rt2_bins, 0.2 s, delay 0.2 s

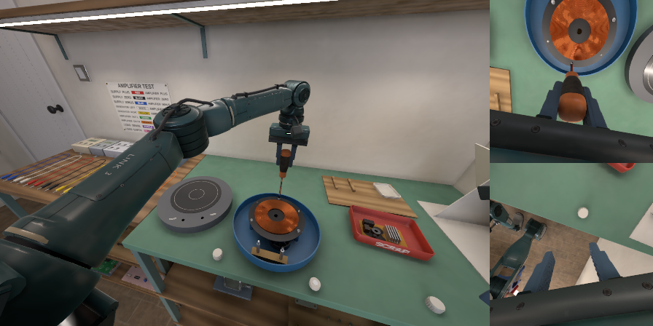R 367 -310 175, -1 -1 -100, 64 -77 0, 54. L 591 74 210, -1 0 -100, -7 100 0, 29. Base. Camera 113 32 481, 80 30 -51, 35 -94 0

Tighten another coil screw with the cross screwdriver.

0 128 128 128 128 128 128 130 128 129 130 130 127 208 255 128 128 128
